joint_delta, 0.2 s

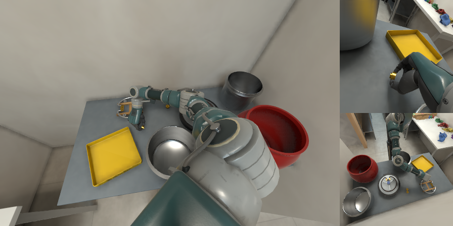R joints 41 38 -53 61 93 -88 -95, 473 -212 38, -18 -5 -98, -31 95 1, 11, tips 15 29 123, 16 65 125, 7 45 63, -10 41 57, -22 42 51. Torso joints 774. Base. Head -48 56. Camera 102 -57 733, 37 -41 -83, -74 -67 0

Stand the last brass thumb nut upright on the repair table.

R412575552638510631446489t501514496i502487496r499501499l500500500 B500500500 E500500
